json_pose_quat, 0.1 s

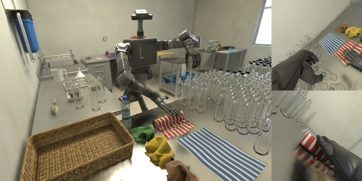R 517 -133 4, 55 -15 -82, 83 -5 56, 30, tips 55 104 74, 27 144 97, 4 154 102, -17 145 98, -40 123 85. L 504 53 363, 0 0 -100, -97 22 0, 46, tips 15 -16 125, 21 -77 125, 4 -78 126, -13 -78 122, -28 -80 109. Base. Camera 1121 -834 604, -77 52 -38, 57 82 -4
{"right": {"position": [0.517, -0.133, 0.004], "rotation": [0.251, 0.707, 0.642, 0.158], "gripper": 0.030, "thumb": [0.055, 0.104, 0.074], "index": [0.027, 0.144, 0.097], "middle": [0.004, 0.154, 0.102], "ring": [-0.017, 0.145, 0.098], "little": [-0.040, 0.123, 0.085]}, "left": {"position": [0.504, 0.053, 0.363], "rotation": [0.000, -0.623, 0.782, 0.001], "gripper": 0.046, "thumb": [0.015, -0.016, 0.125], "index": [0.021, -0.077, 0.125], "middle": [0.004, -0.078, 0.126], "ring": [-0.013, -0.078, 0.122], "little": [-0.028, -0.080, 0.109]}, "base": [0.000, 0.000, 0.000]}

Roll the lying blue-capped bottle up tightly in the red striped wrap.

{"right": {"position": [0.518, -0.127, -0.003], "rotation": [0.229, 0.715, 0.635, 0.182], "index": [0.027, 0.143, 0.097], "ring": [-0.018, 0.144, 0.098], "little": [-0.040, 0.123, 0.086]}, "left": {"thumb": [0.015, -0.017, 0.124], "middle": [0.004, -0.077, 0.126], "ring": [-0.013, -0.079, 0.122]}}
